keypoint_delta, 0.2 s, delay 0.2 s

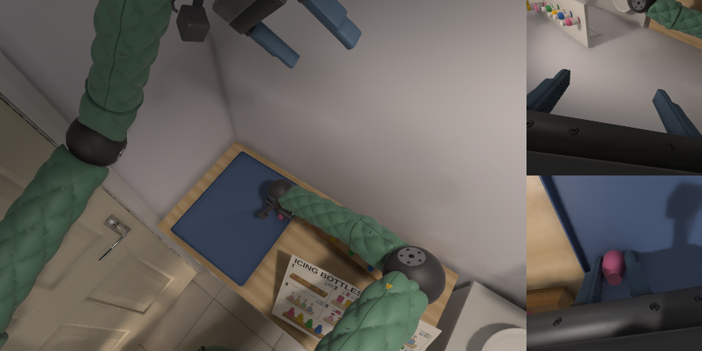R 1 1148 464, 0 100 0, -79 0 62, 28. L 47 258 323, 72 67 -18, -48 68 55, 110. Base. Camera 1169, -5 87 49, 100 6 0

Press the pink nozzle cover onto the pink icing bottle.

R510449498494500506508500495 L500500500 B500500500
